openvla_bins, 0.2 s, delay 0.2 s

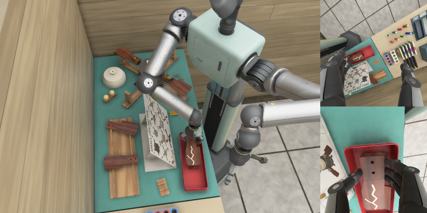R 184 192 1671, 0 56 83, 100 -3 2, 49, tips 0 -35 145, 23 32 147, 0 32 147, -23 32 147. L 290 230 1127, 1 56 83, -44 75 -50, 126, tips 0 76 145, 23 -74 147, 0 -74 147, -23 -74 147. Base. Camera 1565, 0 -56 -83

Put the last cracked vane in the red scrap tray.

128 131 133 128 128 128 69 128 128 128 128 128 128 128 128 128 128 128 128 128 128 128 128 128 128 255 128 128 128 128 128 128 128 128 128 128 128 128 128 128 128
